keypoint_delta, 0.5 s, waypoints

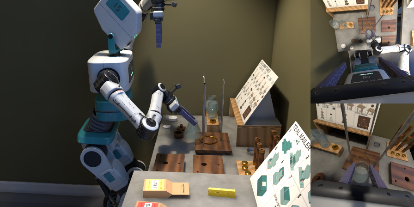R 185 685 1593, 71 70 3, 4 0 -100, 50. L 13 278 1706, 0 100 0, -5 0 -100, 128. Base. Camera 1555, -1 34 94, 100 3 0

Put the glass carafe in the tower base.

R578504497500499488499500507 L500500500 B500500500
